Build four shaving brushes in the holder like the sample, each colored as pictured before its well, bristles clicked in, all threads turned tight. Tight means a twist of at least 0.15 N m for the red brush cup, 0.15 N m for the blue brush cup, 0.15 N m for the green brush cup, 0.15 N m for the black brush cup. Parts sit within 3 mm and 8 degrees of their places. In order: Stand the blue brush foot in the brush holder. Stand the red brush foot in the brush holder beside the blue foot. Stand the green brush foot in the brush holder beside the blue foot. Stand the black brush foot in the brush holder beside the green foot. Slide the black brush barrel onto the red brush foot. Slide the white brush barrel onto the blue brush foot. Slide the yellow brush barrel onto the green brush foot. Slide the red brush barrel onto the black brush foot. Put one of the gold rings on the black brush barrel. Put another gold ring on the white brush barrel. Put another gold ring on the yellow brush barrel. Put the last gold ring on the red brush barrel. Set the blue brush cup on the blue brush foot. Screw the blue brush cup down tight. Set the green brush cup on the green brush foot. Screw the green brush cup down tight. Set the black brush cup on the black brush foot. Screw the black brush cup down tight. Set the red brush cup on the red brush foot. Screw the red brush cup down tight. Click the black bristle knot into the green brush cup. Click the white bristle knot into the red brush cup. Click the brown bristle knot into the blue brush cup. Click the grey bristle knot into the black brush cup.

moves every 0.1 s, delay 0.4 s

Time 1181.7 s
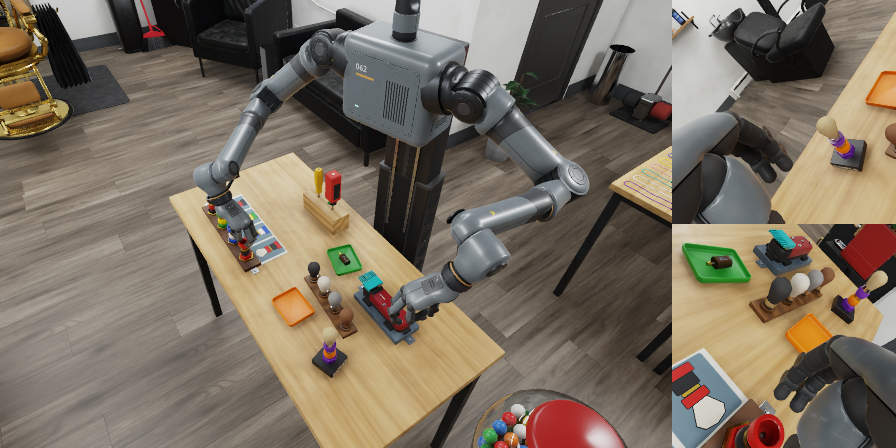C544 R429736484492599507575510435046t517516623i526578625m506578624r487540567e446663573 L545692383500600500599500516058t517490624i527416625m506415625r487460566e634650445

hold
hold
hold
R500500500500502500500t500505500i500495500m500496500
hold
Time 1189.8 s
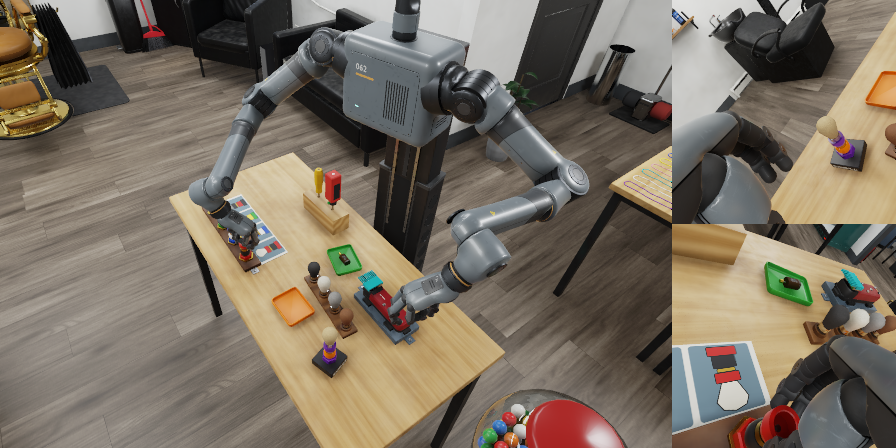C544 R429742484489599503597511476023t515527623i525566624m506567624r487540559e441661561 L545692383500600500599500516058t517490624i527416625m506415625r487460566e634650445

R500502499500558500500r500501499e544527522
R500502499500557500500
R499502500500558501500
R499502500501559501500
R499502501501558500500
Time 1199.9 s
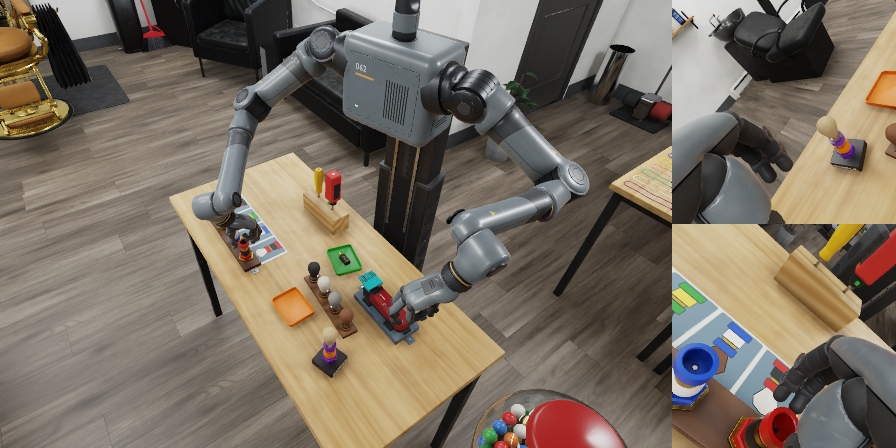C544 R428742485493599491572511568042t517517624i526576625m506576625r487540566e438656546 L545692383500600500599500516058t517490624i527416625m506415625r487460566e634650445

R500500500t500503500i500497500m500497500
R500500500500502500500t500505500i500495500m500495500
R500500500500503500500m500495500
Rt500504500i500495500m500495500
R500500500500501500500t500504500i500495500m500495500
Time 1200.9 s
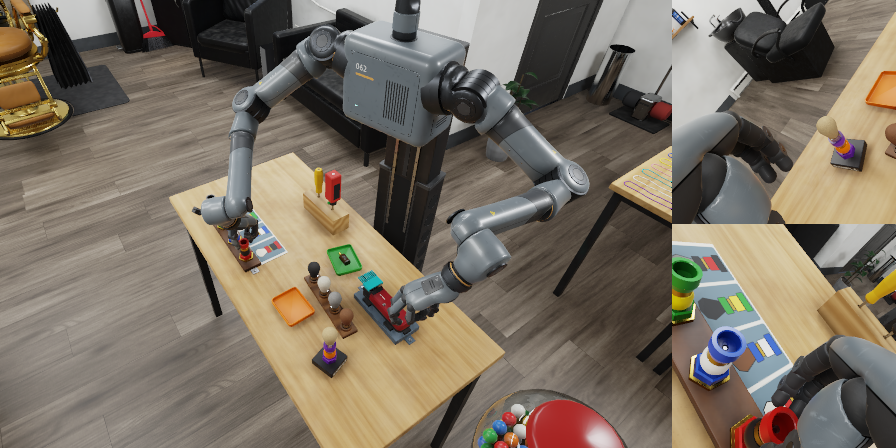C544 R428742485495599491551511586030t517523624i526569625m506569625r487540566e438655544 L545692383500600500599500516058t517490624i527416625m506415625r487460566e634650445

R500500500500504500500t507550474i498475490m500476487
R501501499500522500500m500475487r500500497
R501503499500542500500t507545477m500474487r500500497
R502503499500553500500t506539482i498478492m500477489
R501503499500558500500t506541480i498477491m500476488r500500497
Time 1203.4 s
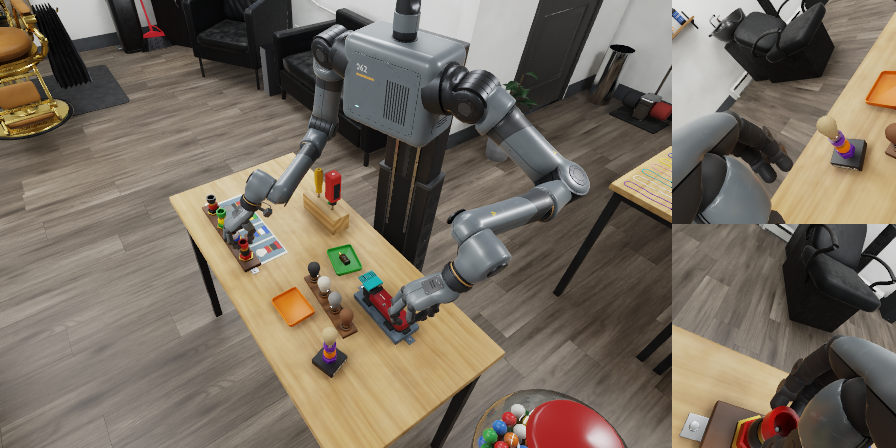C544 R428743484510599502405510471023t516526623i525565624m506567624r487542557e492686569 L546692383500600500599500516058t517490624i527416625m506415625r487460566e634650445

R501500500501499500500t506538483i498481493m500479491r500501499
R501499500501498500500t502514496i499493498m500493497r500501500
Rt500499500i500501500m500501500r500499500
Rt500499500i500501500r500499501
R500499500500499499500t500499500i500501500m500501500
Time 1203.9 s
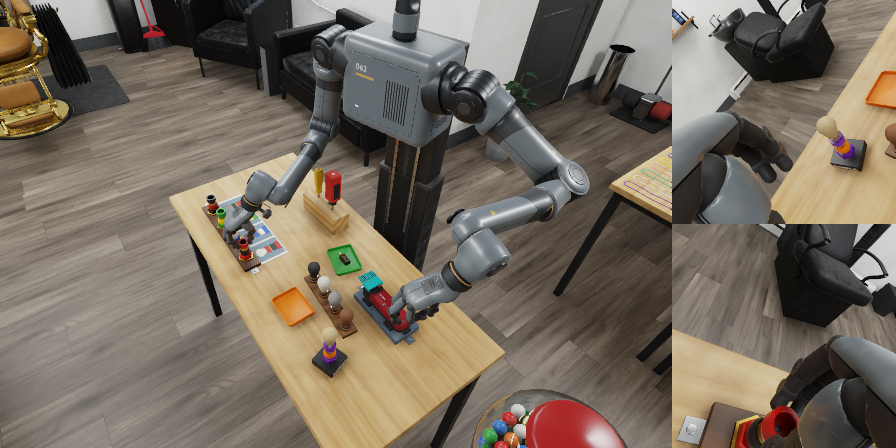C544 R428742484510599502404510473023t516526623i525565624m506567624r487542557e493687568 L545692383500600500599500516058t517490624i527416625m506415625r487460566e634650445

R500499500500495500500t500499500i500502500m500502500
R500500499500477500500t500495500i501505500m500505500r500500501
R501500499500458500500t500491500i501511500m500510500r500499505
R501500500499448500500t500494500i501508500m500508500r500499505e452479535
R501500500499444500500t500498500i500503500m500503500r500499506
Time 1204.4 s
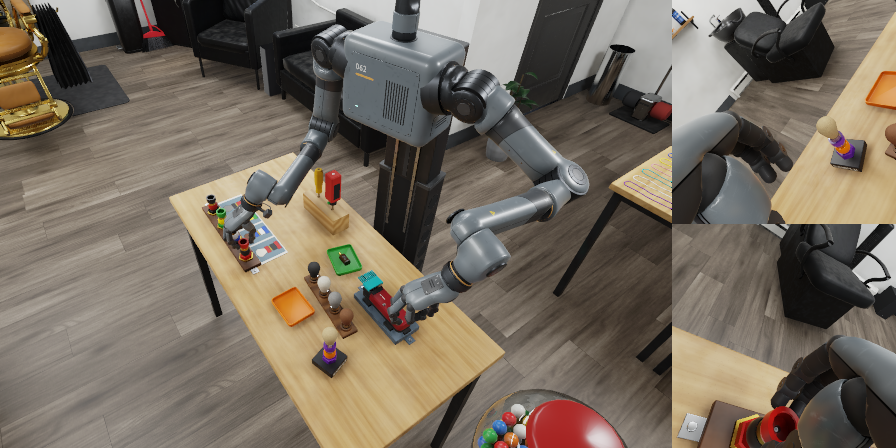C544 R428742484510599503405511471028t516523624i525568625m506569625r487542557e492687569 L545692383500600500599500516058t517490624i527416625m506415625r487460566e634650445

R501500500499442500500m500499500r500499505
R502499500499443500500
R501499501499443499500r500500502e441461494
R500499501500444499500
R500499501499443500500
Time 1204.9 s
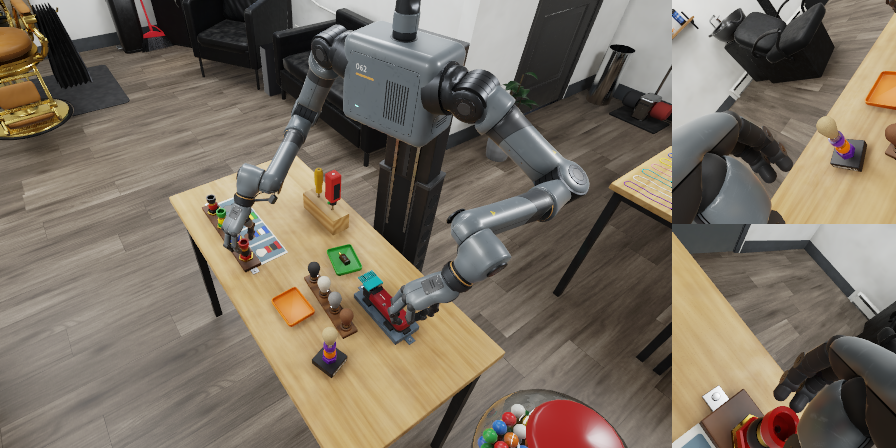C544 R428743484505599509449511415045t516516624i526577625m506578625r487541563e473678582 L545692383500600500599500516058t517490624i527416625m506415625r487460566e634650445

R500499501499443500500
R500499501500443499500
R500498501500442499500
R500499501500443499500
R500499501500443500500
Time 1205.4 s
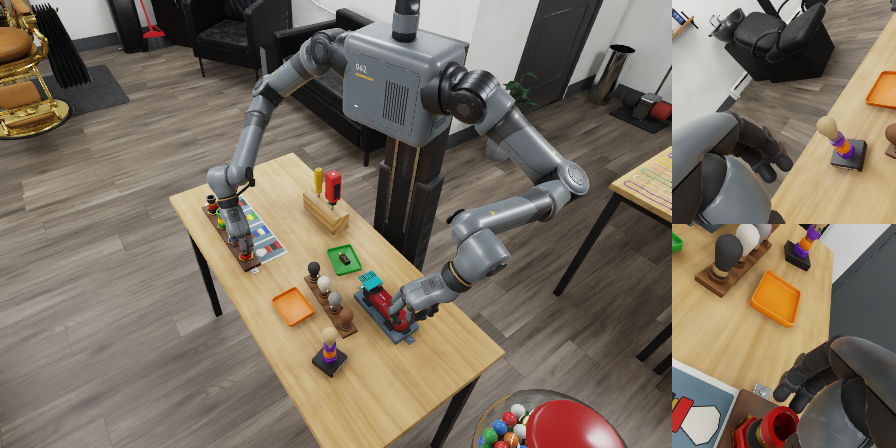C544 R429743484494599509550511414043t516517624i526576625m506577625r487540567e445661577 L545692383500600500599500516058t517490624i527416625m506415625r487460566e634650445

R499499501500442500500
R499499501500442500500
R499500501500442501500
R499500501500447501500
R499499500501467500500
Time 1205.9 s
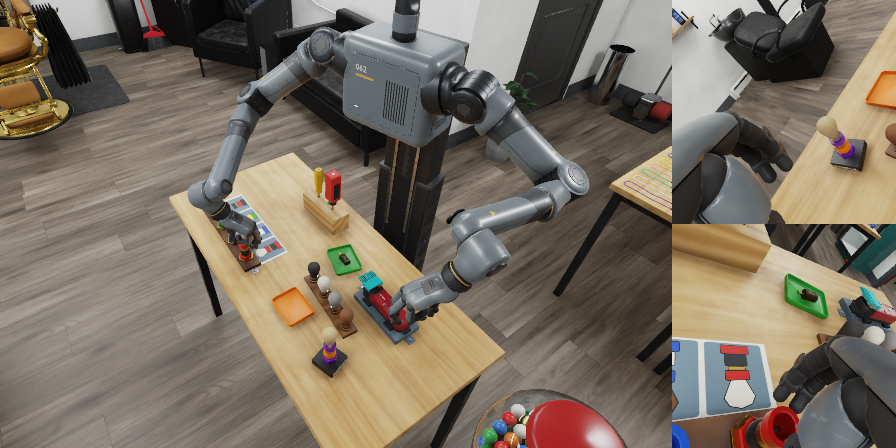C544 R429742485490599499599510502043t516517624i526576625m506576625r487540567e438658557 L545692383500600500599500516058t517490624i527416625m506415625r487460566e634650445

R500499500501487500500
hold
R499500500
Rt500503500i500497500m500497500
R500500499500502500500t500505500i500495500m500495500
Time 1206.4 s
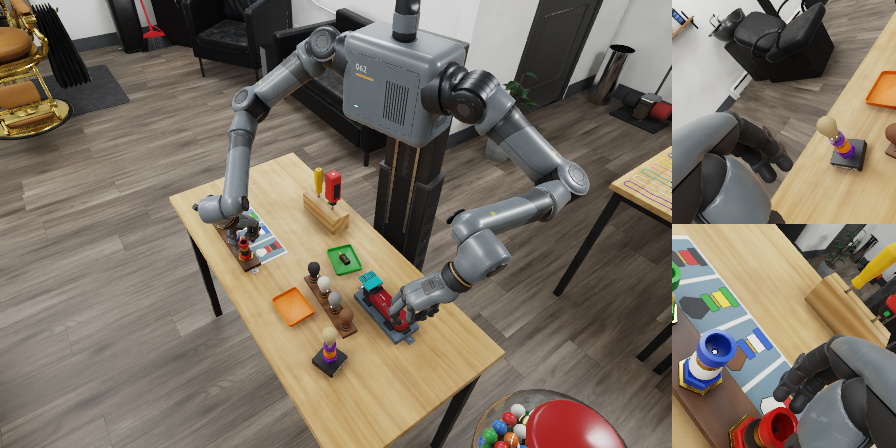C544 R428742485494599491559511580043t516517624i526576625m506576625r487540567e437655544 L545692383500600500599500516058t517490624i527416625m506415625r487460566e634650445

Rm500495500
R500500500500502500500t500504500i500495500m500495500
Rt500504500i500495500m500495500
Rt500504500i500495500m500494500
Rt500501500i500495500m500494500
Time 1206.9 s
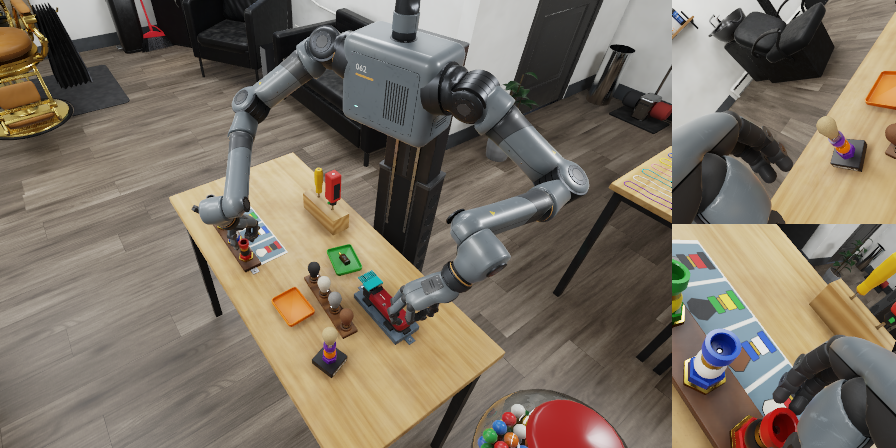C544 R428742485494599491557510582040t516518624i526575625m506575625r487540567e437655544 L545692383500600500599500516058t517490624i527416625m506415625r487460566e634650445

R500500500500501500500i500499500m500499500
Rt502520495i499491498m500491496r500500499
R500500500t505540485i499483494m500483492r500500497
R500500500500504500500t507550473i498475489m500475487
R501501500500522500500t507548474r500500497
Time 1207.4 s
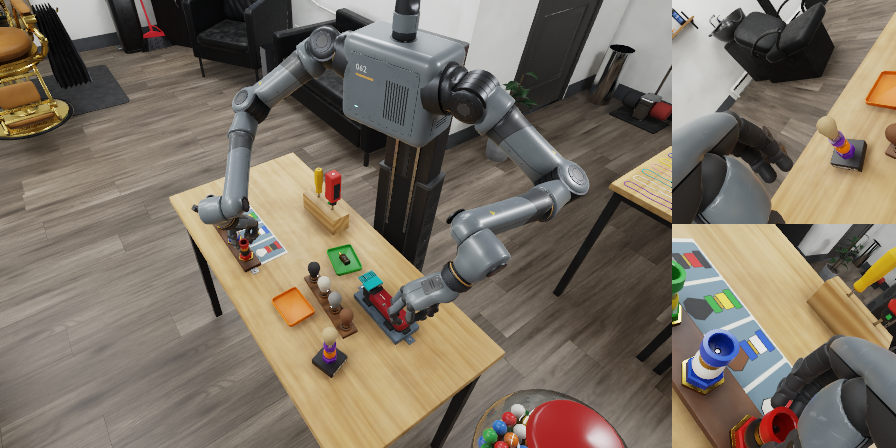C544 R428742485494599491559510580028t516523624i525567625m506568625r487540567e437656544 L545692383500600500599500516058t517490624i527416625m506415625r487460566e634650445

R501502499500542500500t508549474i498473489m500473487r500500497
R501502500500552500500t508548474m500473486r500500497
R501502499500555500500r500500497e502504528
R501503499500557500500
R501503499500558500500r500501497
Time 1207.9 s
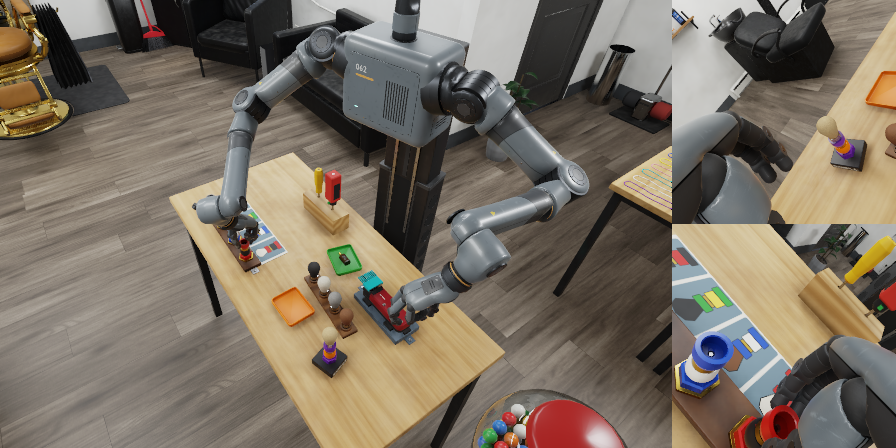C544 R428742484493599492570510570023t516527623i525566624m506567625r487540564e438656545 L545692383500600500599500516058t517490624i527416625m506415625r487460566e634650445

R501502499500558500500
R500502499500558500500
R499503499500558500500t509549473r500501499
R499503499500556500500
R499502499500557500500
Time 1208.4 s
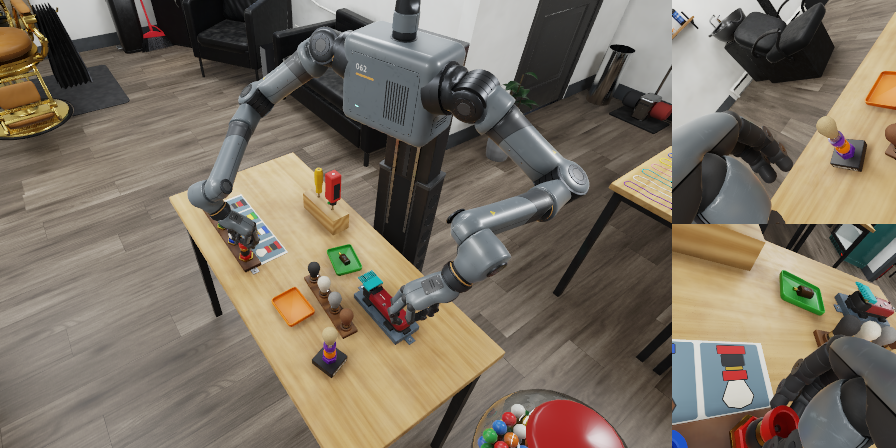C544 R429743484489599501599511487023t515526623i525565624m506567625r487540560e440659561 L545692383500600500599500516058t517490624i527416625m506415625r487460566e634650445

R500502499500557500500e539524525
R500502499500557500500
R500502500500557500500
R499502501500557500500
R499502501501557501500
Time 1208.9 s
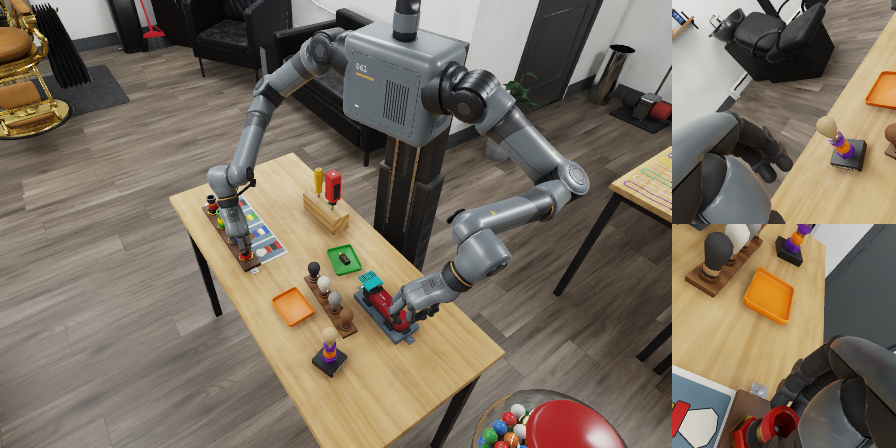C544 R428743484496599510536511407023t515526623i525565624m506567625r487542557e449662580 L546692383500600500599500516058t517490624i527416625m506415625r487460566e634650445

R499502501502558501500
R500502502501555500500
R501502501501533500500t510548474r500501499
R501502501501512500500
hold
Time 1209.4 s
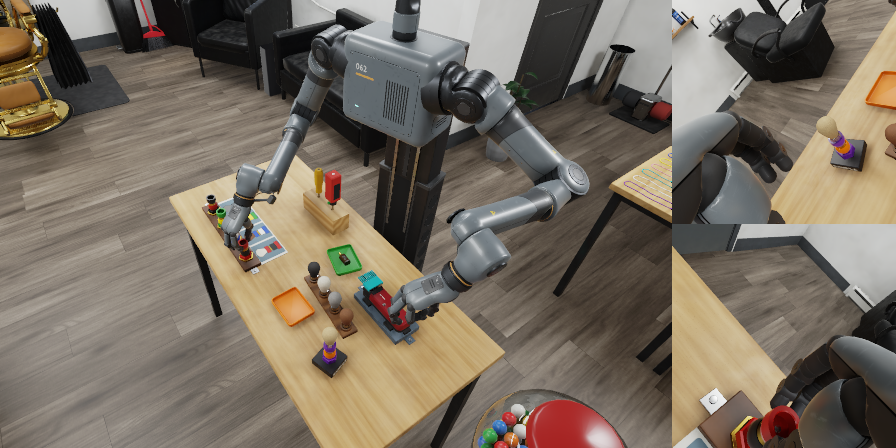C544 R428743484508599506429510430023t515526623i525565624m506567625r487542557e479681579 L545692383500600500599500516058t517490624i527416625m506415625r487460566e634650445

R501502501501500500500
hold
hold
R501500500t506539483i498479492m500480491
R501499500500498499500t502514496i499493498m500493497
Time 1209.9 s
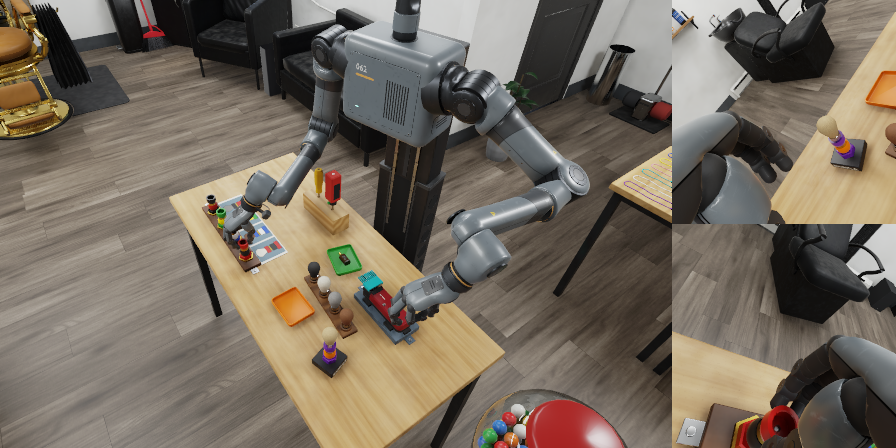C544 R428743484510599501403510476023t516526623i525565624m506566624r486543556e492686568 L545692383500600500599500516058t517490624i527416625m506415625r487460566e634650445

Rt500499500i500501500m500501500
R501499500500499500500t500499500i500501500
R501499500501499500500t500499500i500501500m500501500
R500500500501495500500t500499500i500502500m500502500
R500500499500477500500t500495500i501505500m500505500r500499502
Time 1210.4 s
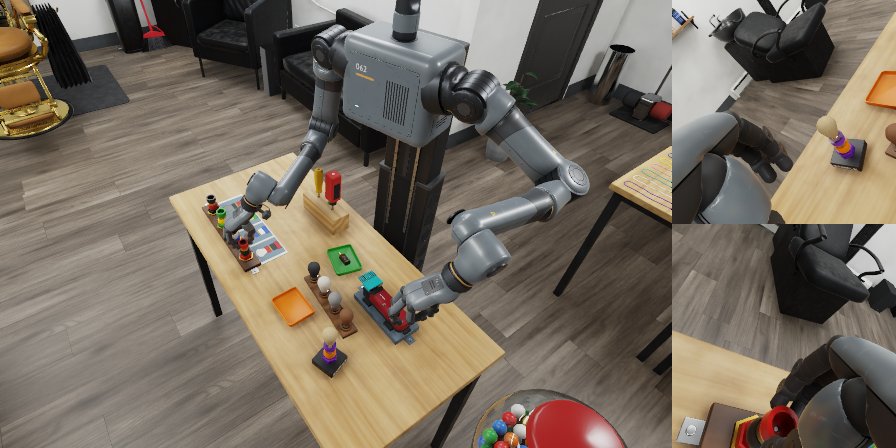C544 R428743484510599502404510475024t517526623i525566625m506567624r486543556e492687568 L545692383500600500599500516058t517490624i527416625m506415625r487460566e634650445

R501500499499458500500t500491500i501510500m500510500r500499505e468487532
R501500500499448500500t500494500i501507500m500507500r500499505
R501500501499444500500t500498500i500503500m500503500r500499505
R501499500499443500500r500499505
R501499499499443500500m500499500r500499504
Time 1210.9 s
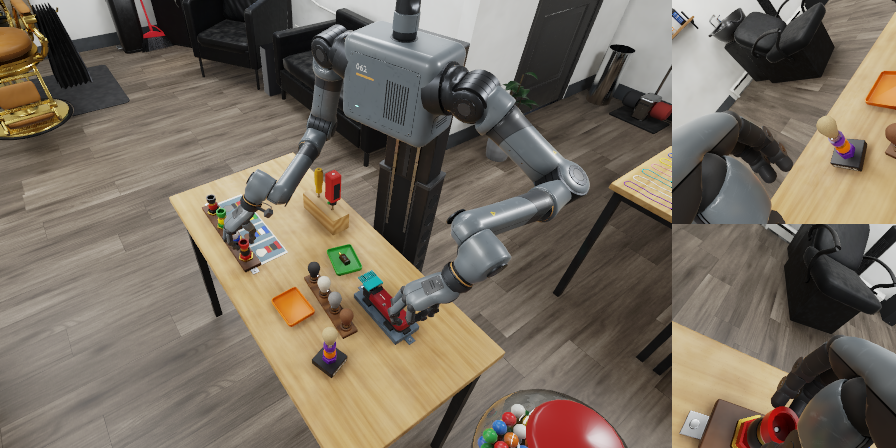C544 R428742484510599504409511460032t516522624i526570625m506570625r486543557e489686571 L546692383500600500599500516058t517490624i527416625m506415625r487460566e634650445

R501500500499444499500t500501500r500499503
R500500501500444499500e451466483
R499499502500443500500
R501498501499443500500
R500498501499443499500
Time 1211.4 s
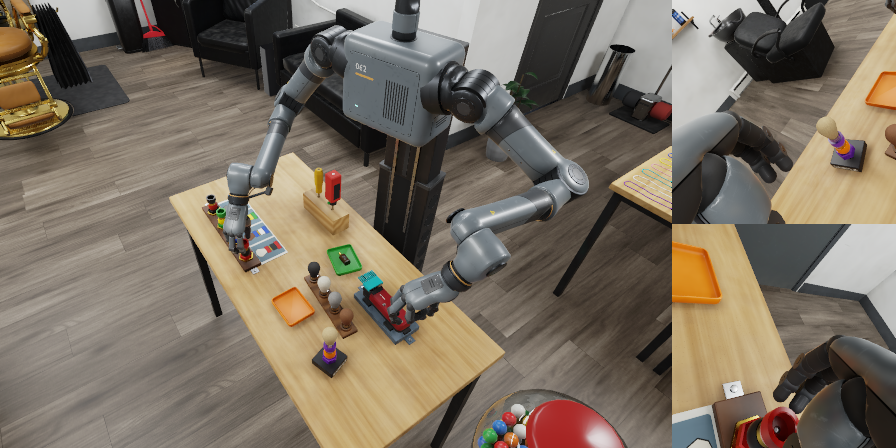C544 R429743484501599510486510402043t517517624i526576625m506577625r487541565e459670584 L545692383500600500599500516058t517490624i527416625m506415625r487460566e634650445

R501499501500443499500
R500499501500442500500
R500500501500443500500
R499499501500443500500
R499499501501443500500
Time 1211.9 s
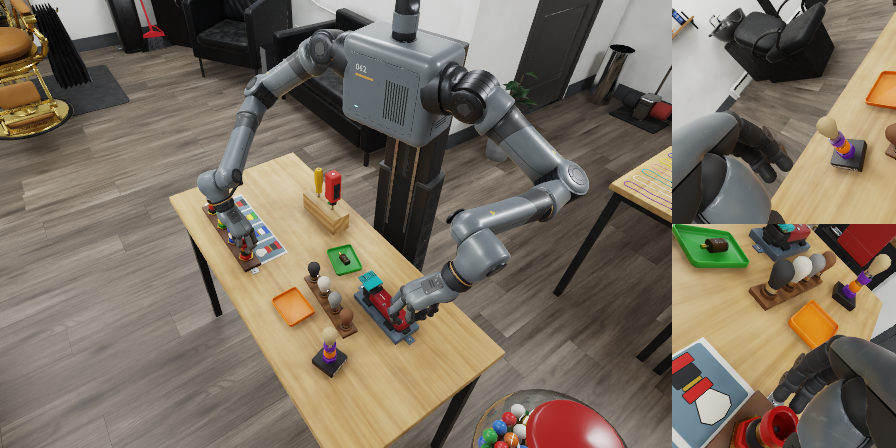C544 R429743484491599506578511439042t517517624i526576625m506576625r487540566e441658570 L545692383500600500599500516058t517490624i527416625m506415625r487460566e634650445

R499499501501443500500
R498499501500447500500
R498499501500467501500
R500500500501488501500
R500500500501498500500
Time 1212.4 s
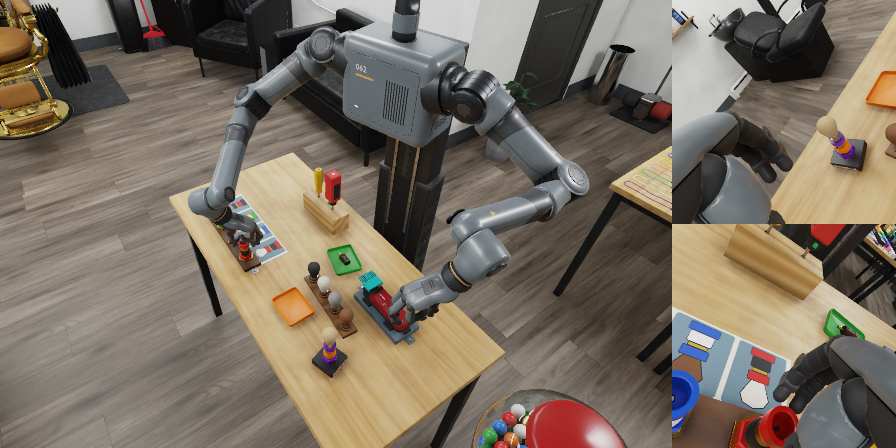C544 R428743485491599495591511539042t517517624i526576625m506576625r487540566e438657550 L545692383500600500599500516058t517490624i527416625m506415625r487460566e634650445

R500500500
Rt500503500i500497500m500497500
R500500500500501500500t500505500i499495500m500495500
R500500500500503500500t500505500i499495500m500495500
Rt500505500i499494500m500495500
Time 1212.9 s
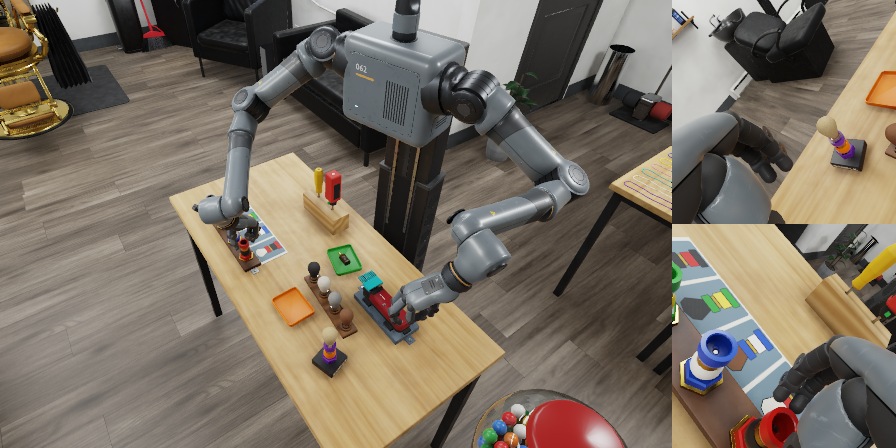C544 R428742485494599492560510579042t517517624i526576625m506576625r487540566e437655544 L545692383500600500599500516058t517490624i527416625m506415625r487460566e634650445

Rt500505500i499494500m500495500
R500500500500501500500t500505500i499494500m500495500
Rt500500499i499494500m500495500
Rt502519495i499491497m500491497r500500499
Rt505538485i499482493m500483492r500500497
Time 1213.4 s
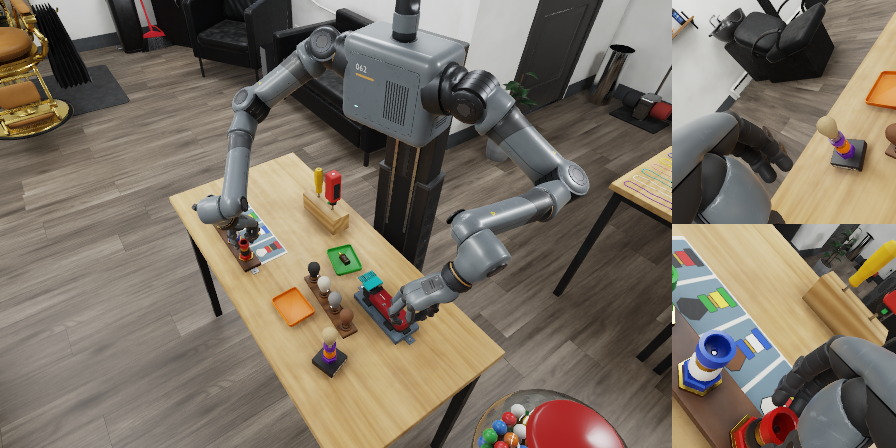C544 R428742485494599492562510577033t517522624i526571625m506571625r487540566e437655544 L545692383500600500599500516058t517490624i527416625m506415625r487460566e634650445

R500500500500501500500t507551473i498476489m500477488
R500500500500505500500t507549474m500477488r500500497
R501501500500522500500t507549474i498474489m500475487r500500497
R501502499500540500500t508548474e501502514
R501502499500551500500r500500497
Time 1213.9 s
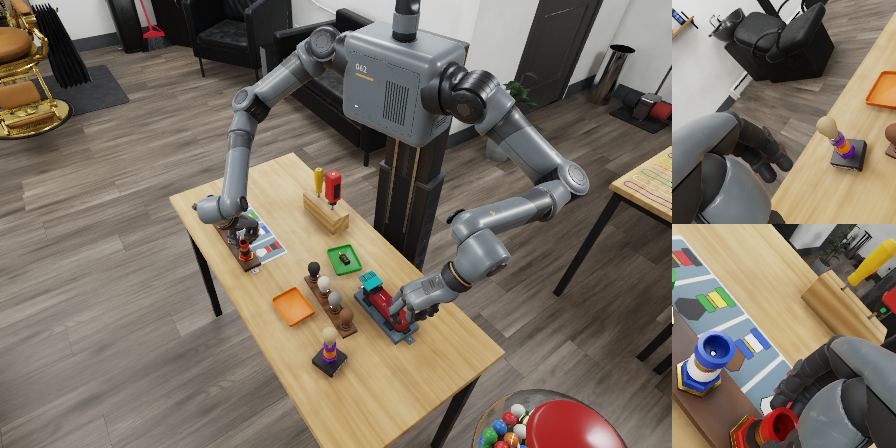C544 R428742485494599492563510577024t517525623i525565624m506567625r487540565e437656544 L545692383500600500599500516058t517490624i527416625m506415625r487460566e634650445

R502502498500556500500
R501502499500556500500t510548474r500501497
R501502499500556500500
R500502498500556500500
R499502498500557500500r500501499
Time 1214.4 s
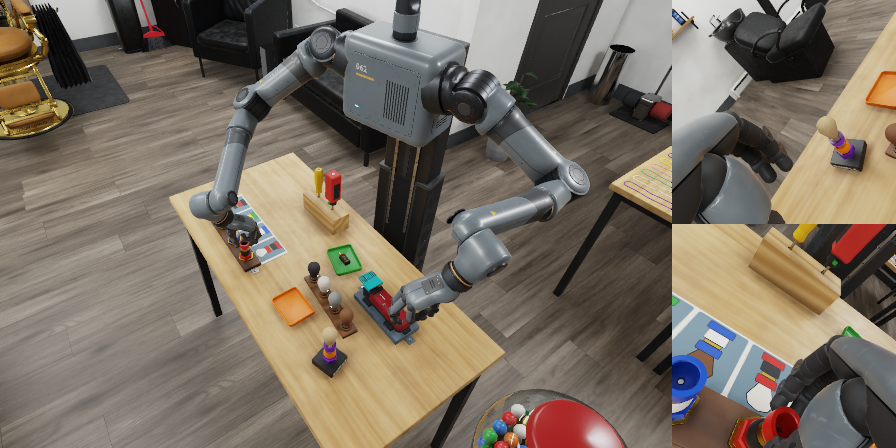C544 R428743485490599496593510535023t514526623i525564624m506567625r487540561e438657550 L546692383500600500599500516058t517490624i527416625m506415625r487460566e634650445

R499503499500557500500
R499503500500557500500
R500502500500556500500
R499502499500555500500
R499502499500554500500e549534515
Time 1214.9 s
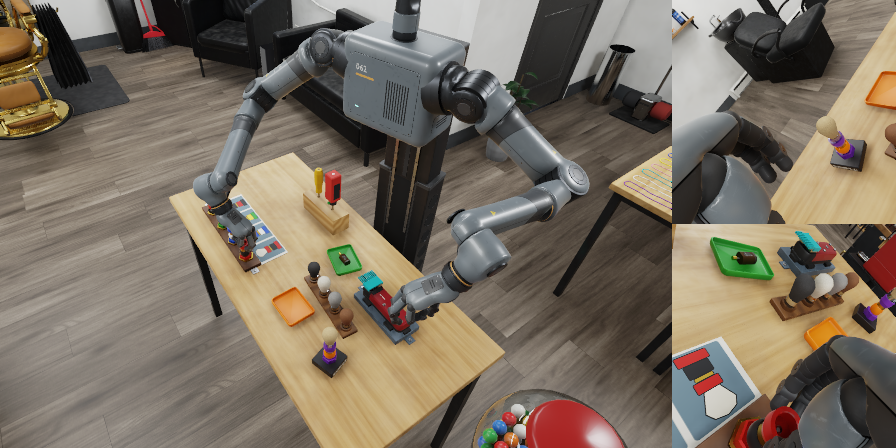C544 R429743484492599507577511437023t515527623i525564624m506567625r487541558e442659570 L546692383500600500599500516058t517490624i527416625m506415625r487460566e634650445

R499502500500555500500
R499502501500557501500t511548473r500501499
R499502501501557501500
R499502501501557500500
R499502501501555500500
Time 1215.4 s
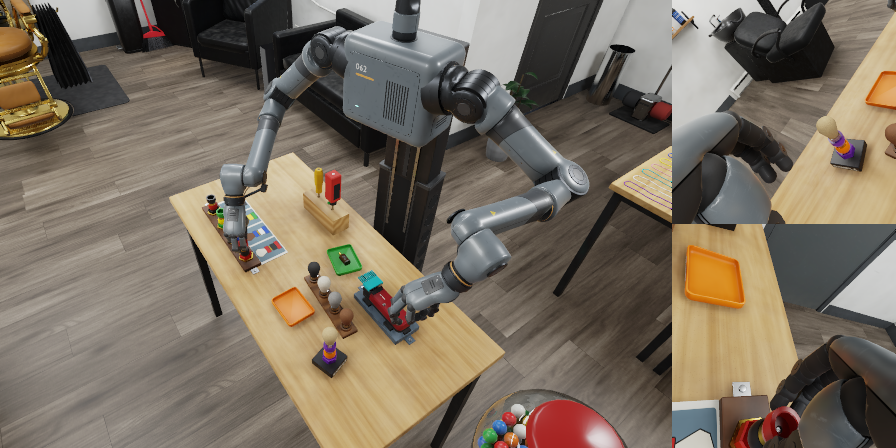C544 R428743484503599510485511402023t515527623i525564624m506567624r487542557e458669584 L545692383500600500599500516058t517490624i527416625m506415625r487460566e634650445

R501501502502537501500e526510473
R501501501502514501500
hold
hold
R501500501500499499500t505541482i498479492m500480491
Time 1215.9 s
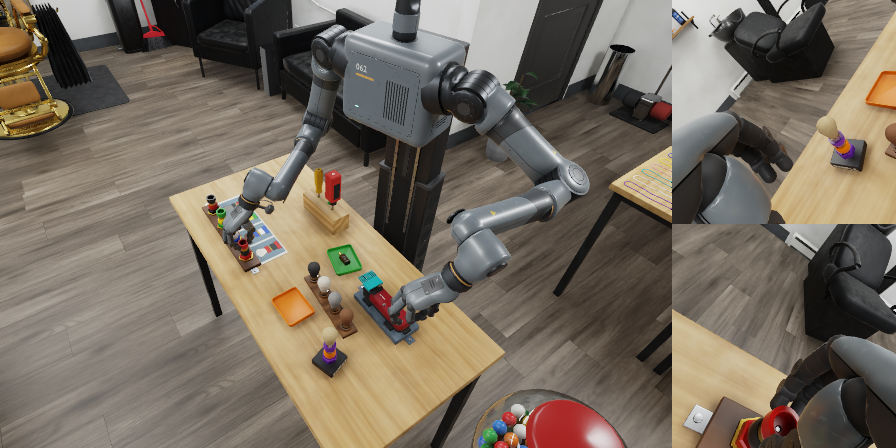C544 R428743484511599502407511464023t518527623i525565624m506567624r486543556e489686572 L545692383500600500599500516058t517490624i527416625m506415625r487460566e634650445

R501499500500498499500t502517495i499492497m500492497
Rt500499500i500501500m500500501
R501499500500499500500t500499500m500501500
Rt500499500i500501500m500501500
R500499500500496500500t500499499i500502500m500502499
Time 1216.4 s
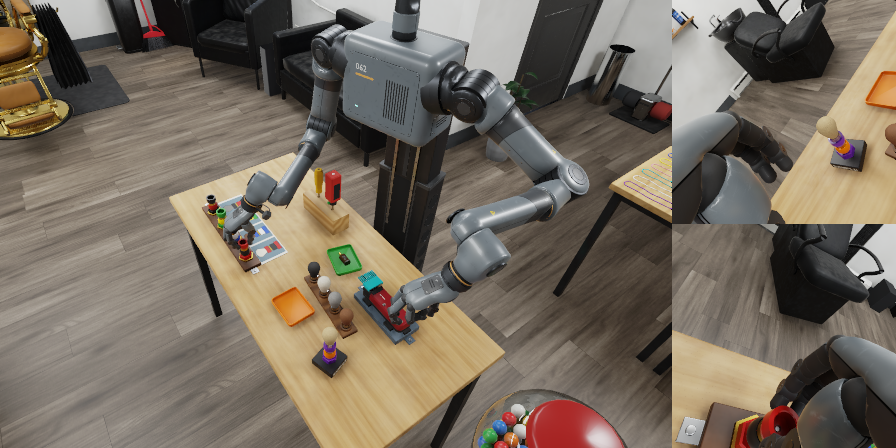C544 R428743484510599502404510476023t518527623i525565624m506567624r486543556e490686569 L545692383500600500599500516058t517490624i527416625m506415625r487460566e634650445

R500500499500477500500t500496500i500504500m500505500r500500501
R500500499500458500500t500491500i501510500m500510500r500499505
R501500500500448500500t499493500i501507500
R501500500499444500500t499497500m500503500r500499505
R501499500499443500500m500499500r500499505
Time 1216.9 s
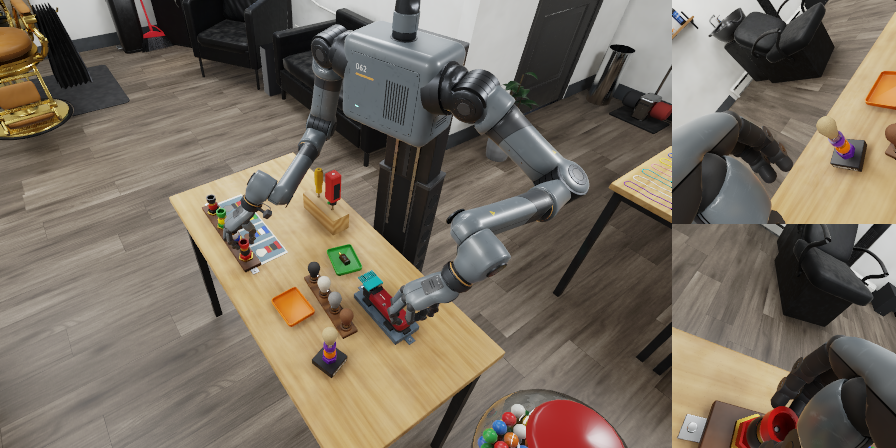C544 R428742484510599502405510472029t518523623i525568625m506569625r486543556e490686570 L545692383500600500599500516058t517490624i527416625m506415625r487460566e634650445

R501499500499443500500t500501500m500498500r500499505
R501499500499443499500t500501500r500499504
R499499501499443499500e449464482
R499499501499444500500
R500499501499444500500
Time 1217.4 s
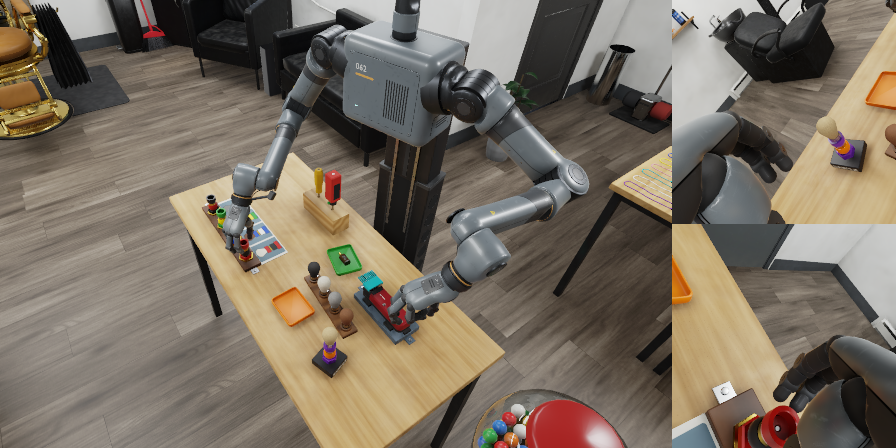C544 R429743484503599510465511407044t517516623i526576625m506577625r487541563e466674584 L545692383500600500599500516058t517490624i527416625m506415625r487460566e634650445

R500498501500443499500
R501498500500442499500
R500499500500442499500
R499499501500442500500
R499499501500443500500
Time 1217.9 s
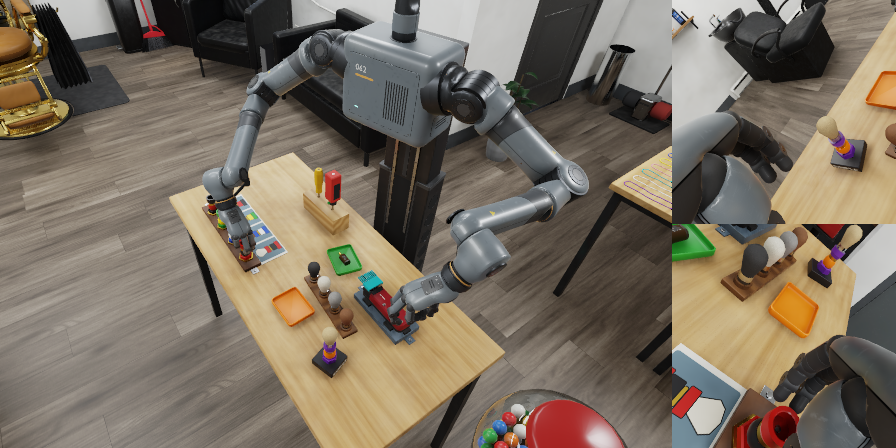C544 R429743484492599508564511424043t517517623i526576625m506576625r487540567e442658574 L545692383500600500599500516058t517490624i527416625m506415625r487460566e634650445

R499499501500443500500
R499499501500442501500
R498499501500446501500
R499499500501466500500
hold
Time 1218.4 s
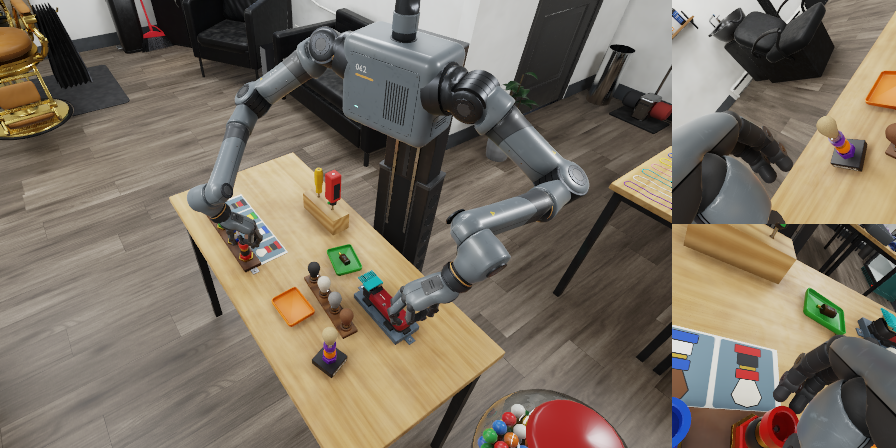C544 R428743485490599497598511519043t517517623i526576625m506576625r487540567e437657553 L545692383500600500599500516058t517490624i527416625m506415625r487460566e634650445

R500500500500498500500
hold
hold
R500500500500502500500t500502500i500497500m500497500
R500500499500503500500t500504500i500495500m500495500
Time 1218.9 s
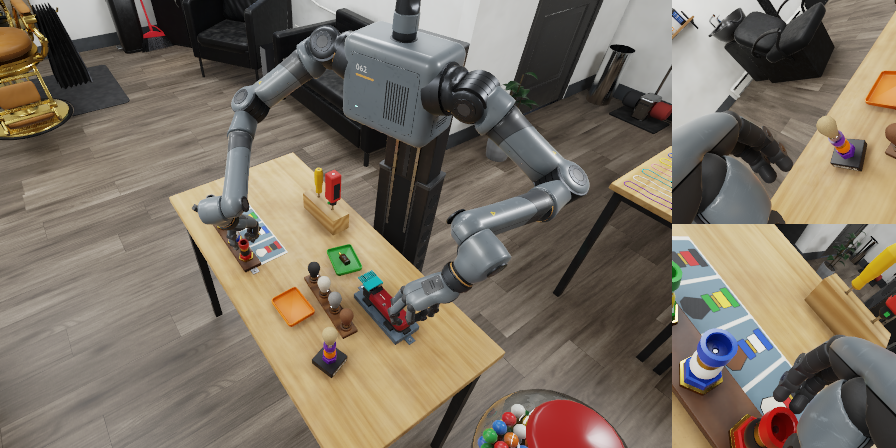C544 R428742484494599491560510579043t517517623i526576625m506576625r487540567e437655544 L545692383500600500599500516058t517490624i527416625m506415625r487460566e634650445

Rt500504500m500495500
Rt500504500i500495500m500495500
R500499501500501500500t500503500i500495500m500495500
Rt500503500i500495500m500495500
R500500500t500504500i500495500m500495500
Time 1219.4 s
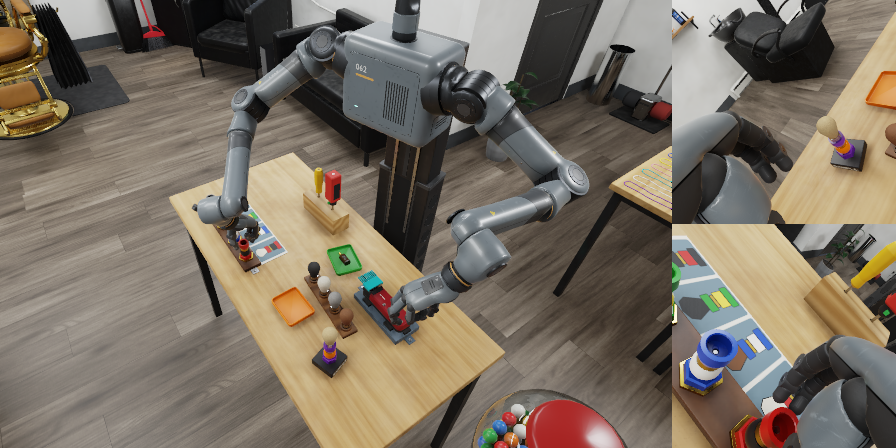C544 R428743485494599491562511578039t517519623i526574625m506574625r487540567e437655544 L545692383500600500599500516058t517490624i527416625m506415625r487460566e634650445

R500500500500501500500t500499500i500495500m500499500
Rt500508498i500496499m500495498
R500501500500504500500t503529491i499487495m500486494r500500498
R501502499500520500500t505545481i498479492m500479490r500500497
R501503499500539500500t504537485i499482493m500482492e501502511
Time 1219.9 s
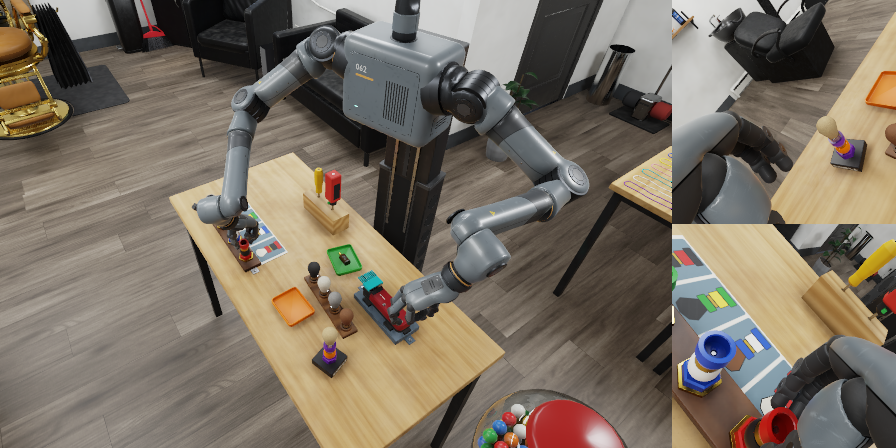C544 R428742485494599491563510577028t517522624i525567625m506567625r487540567e437655544 L545692383500600500599500516058t517490624i527416625m506415625r487460566e634650445

R501503499500549500500t505537485r500500497
R501503499501553500500t506541481i498479492m500479490r500500497
R501503499501554500500t507545478i498477491m500477489
R501503499500555500500t507547476i498475490m500476488r500500497
R500503499500555500500
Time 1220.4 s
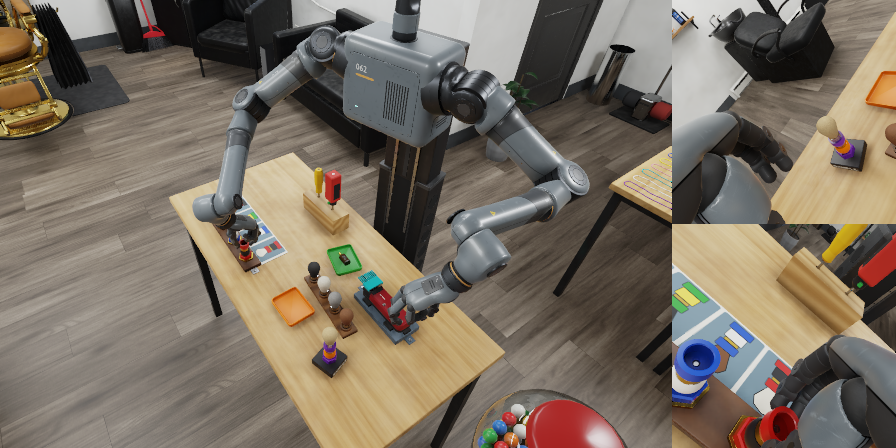C544 R428743484492599493578510562024t516525623i525565624m506566624r487540564e437656547 L545692383500600500599500516058t517490624i527416625m506415625r487460566e634650445

R500503499500554499500t508547475r500500497
R499503499500551500500e510501537
R499503499500548500500
R500503499499539500500r500501499
R500503500499531500500
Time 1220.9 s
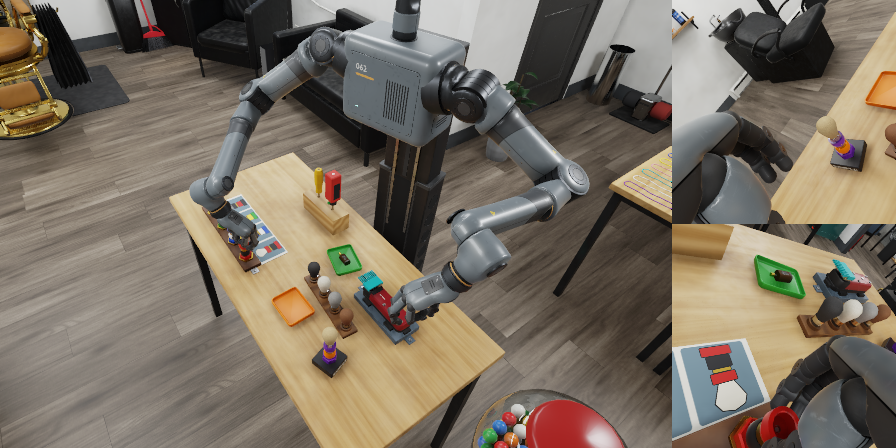C544 R429743484490599505591511459023t516526623i525565624m506566624r487540560e440658564 L545692383500600500599500516058t517490624i527416625m506415625r487460566e634650445

R500503500500527500500
R500503500500526500500r500501499
R500503500500526500500
R500503500501526500500
R500503500501526500500
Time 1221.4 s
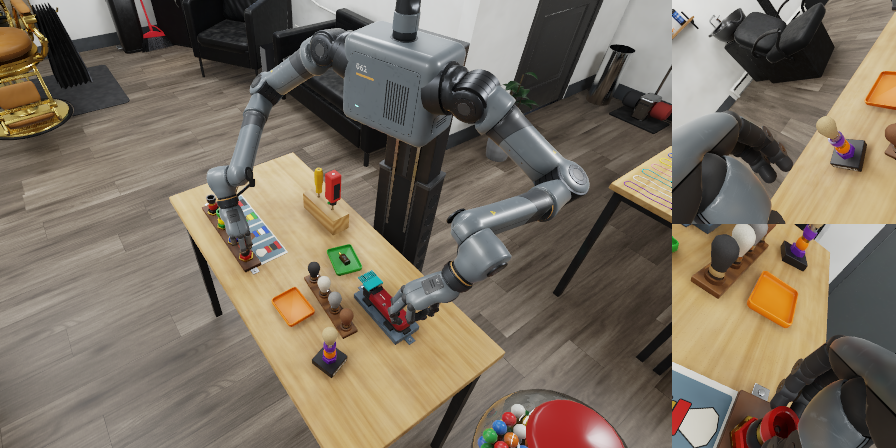C544 R429743484496600509535510407023t516526623i525565624m506566624r487541558e446659579 L546692383500600500599500516058t517490624i527416625m506415625r487460566e634650445

R499503501500526500500
R499503501500526500500
R500503501501524500500
R500503501501516500500
hold
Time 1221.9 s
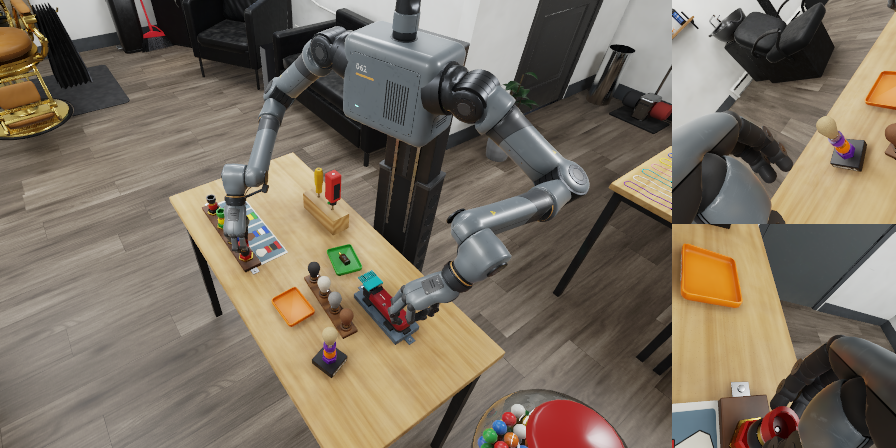C544 R429743484501599510492510401023t515526623i525565624m506566624r487542557e456667584 L546692383500600500599500516058t517490624i527416625m506415625r487460566e634650445

hold
Rt512547475i498476490r500501500
R499503501501502500500
R499502501501511500500
R499502501501519500500
